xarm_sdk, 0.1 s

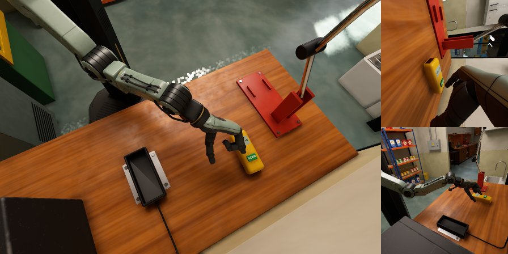R 334 833 89, 59 43 -68, -58 81 0, 62, tips 20 1 149, 19 112 150, 8 53 90, -13 48 80. Camera 517 755 695, -36 -11 -93, -30 95 1
arm.set_servo_cartesian([334.1, 832.9, 89.2, 179.6, 47.1, -144.7])
arm.set_gripper_position(457)
arm.move_thumb(19.7, 1.0, 148.9)
arm.move_index(19.4, 111.7, 150.2)
arm.move_middle(7.7, 52.5, 89.7)
arm.move_ring(-13.4, 48.3, 79.9)

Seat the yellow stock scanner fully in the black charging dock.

arm.set_servo_cartesian([326.2, 842.3, 88.9, 179.6, 47.0, -144.2])
arm.set_gripper_position(460)
arm.move_thumb(19.8, 0.7, 148.8)
arm.move_index(19.4, 111.8, 150.2)
arm.move_middle(8.1, 52.5, 89.8)
arm.move_ring(-13.5, 48.8, 79.9)
